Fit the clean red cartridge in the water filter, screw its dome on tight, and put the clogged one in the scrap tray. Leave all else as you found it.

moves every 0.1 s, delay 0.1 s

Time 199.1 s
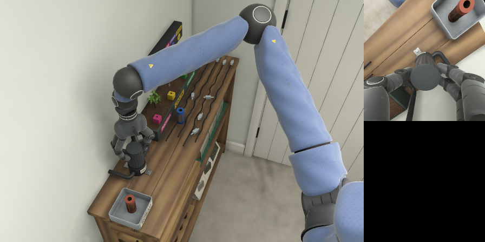C548 R459742437499600500405499470047t500465676i515535678m485534677e560636473

R502500499500531500500t500499500i500501500m500501500e501481487
R502500499500515500500t500498500i500503500m500503500
R501500499500504500500t500497500i500503500m500503500
Rt500496500i500504500m500504500
Rt500496500
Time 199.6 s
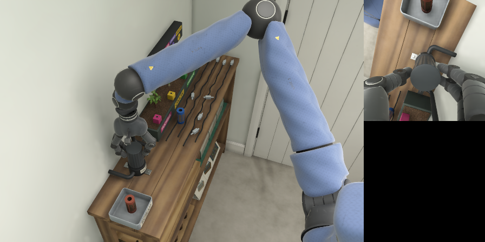C548 R459742437500600500400500507054t500461676i515539678m485538678e561631470

hold
hold
R501497498
hold
hold
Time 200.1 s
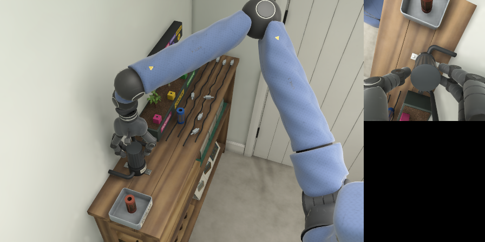C548 R459742436500600500400500506060t500458676i515541678m485540678e561630470

hold
R500499499500482500500
R500498499500464500500
R501497499500457500500e500486489
R501498499500455500500
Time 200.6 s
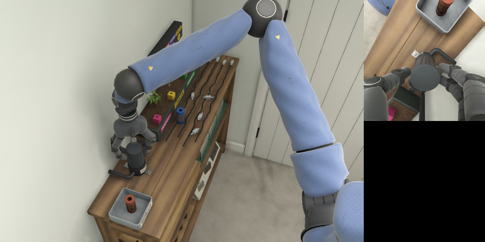C548 R459742436500600500404500471060t500458676i515541678m485541678e561628469

R500498499500453500500
R500499500500453500500
R500498500500453500500
R500497499500453500500
R500498498499453500500e498493493
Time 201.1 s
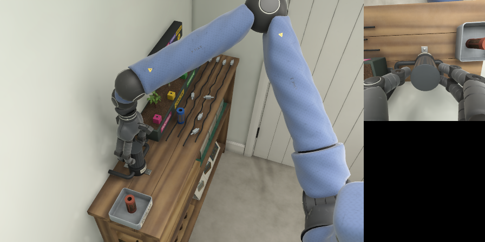C548 R458741437500600500472500404060t500458676i515541678m485541678e561619461

R500498499499453500500
R500498499500453500500
R500498498500452500500
R501498498500452500500e498492491
R501498499500451500500
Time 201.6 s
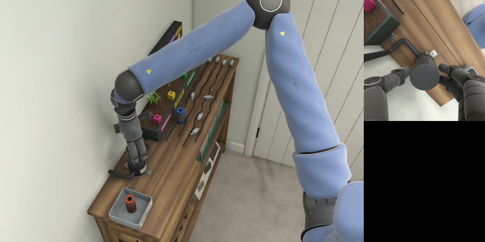C548 R458741436500600500551500414060t500458676i515541678m485541678e561614456

R501498499500451500500
R500498498499451500500
R501498498499452500500
R501498499500453501500e498493491
R501498499500453501500e499498497
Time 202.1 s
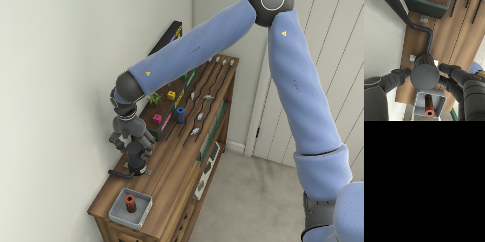C548 R458741436500600500600500499060t500458676i515541678m485541678e560607448

R501498499499453500500e498502501
R501499498499453500500e498503502
R501499498500453500500e498503502
R501498498500453500500e498503502
R501498499500453500500e498502502
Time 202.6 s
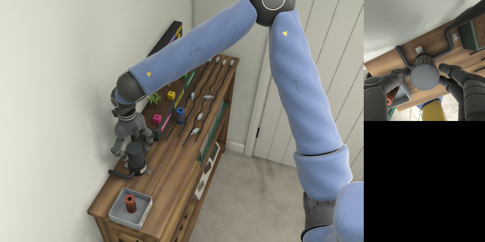C548 R458741436500600500562500578060t500458676i515541678m485541678e560607447

R501498499500454500500t500505500i500495500m500496500e499505506
R501499499499456500500e500517519
R501499499499463500500t500505500m500496500
R501499500500480500500t500504500i500495500m500496500
Rt500501500m500496500
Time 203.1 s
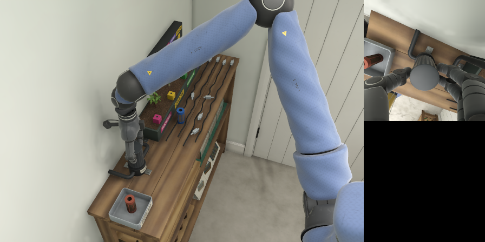C548 R458741436500600500499500600052t500461677i515537678m485537678e561610451

Rt500510498i500493499m500494499
R501498499500505500500t500525492i500482495m500483495
R501499499500521500500t500538485i500472491m500472491e498510511
R501499499500537500500i500472491
R501499499501545500500t500536486m500473492
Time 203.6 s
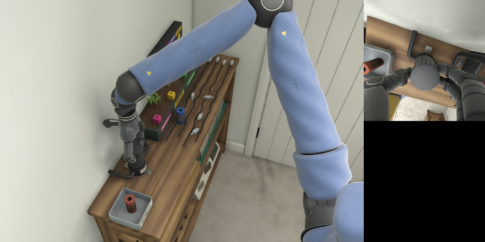C548 R458742436500600500519500598047t500464676i515534678m485534677e561610452

R501499499501548500500t500533487i500474492m500475493
R500498499501549500500t500532489i500475493m500476494e498516515
R501498499500550500500t500531489i500476493m500477494
R501499499500549500500t500530490
R501499499501547500500i500477494m500478494
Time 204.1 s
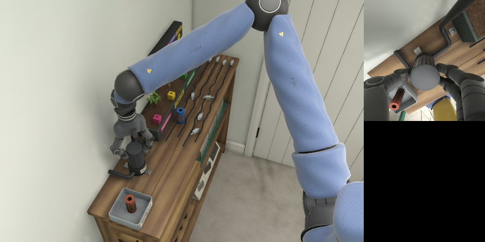C548 R458742436500600499590500544047t500464676i515534678m485534677e561617459

R501498499501547500500t500529490m500479494e497514511
R501499499501547500500
R501499499501547500500t500528491i500478494
R501499499501547500500m500480495
R501499499500547500500i500479494e498514511
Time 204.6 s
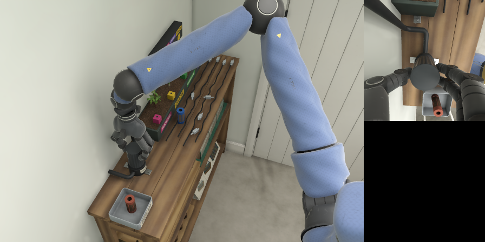C548 R458742436500600500590500456047t500464676i515534678m485534677e560623464

R501499499500547500500
R501499499501547500500t500527491
R501499499501547500500e497513508
R501499499501547500500
R501499499501547500500
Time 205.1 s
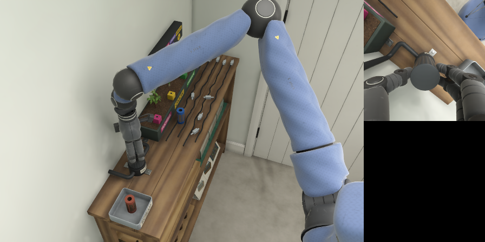C548 R458742437500600500521500402047t500464676i515534678m485534677e560629469

R501499498501547500500e498511507
R501499498501547500500
R501499498501547500500
R501499498501547500500e497511507
R501499498501547500500
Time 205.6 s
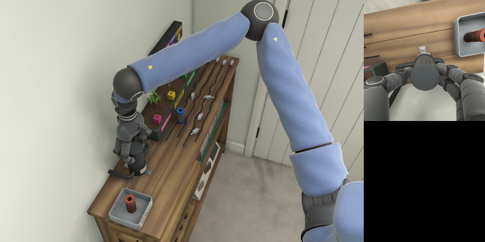C548 R458742436500600500436500423047t500464676i515534678m485534677e560633472

R501499498501547500500
R501499498501546500500t500516496i500488497m500489497e498501499
R501499498500544499500t500501500i500499500m500499500e500485489
R501498498500534499500t500499500i500501500m500501500e500483488
R501498498500517500500t500498500i500502500m500502500
